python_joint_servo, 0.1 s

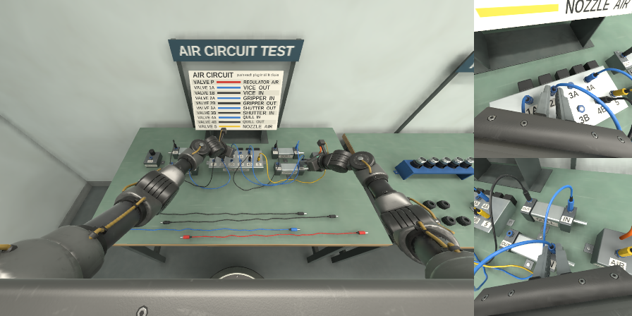R joints 31 33 -24 64 -48 -21 35, 655 -338 77, 57 34 -75, 53 -85 1, 12. L joints 46 -1 -37 39 -24 -32 28, 732 34 76, 57 -34 -75, -51 -86 0, 12. Torso joints 936. Base. Head 0 52. Camera 120 1 776, 62 0 -78, 0 -100 0
right.servo_j([0.543, 0.571, -0.413, 1.120, -0.833, -0.374, 0.611])
right.gripper.move(0.012)
left.servo_j([0.795, -0.019, -0.647, 0.685, -0.414, -0.559, 0.495])
left.gripper.move(0.012)
torso.move(0.936)
base.move(0.000, 0.000, 0.000)
head.move(0.001, 0.900)

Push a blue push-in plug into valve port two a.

right.servo_j([0.557, 0.553, -0.433, 1.052, -0.821, -0.359, 0.578])
right.gripper.move(0.000)
left.servo_j([0.824, -0.050, -0.650, 0.561, -0.401, -0.505, 0.466])
left.gripper.move(0.000)
torso.move(0.935)
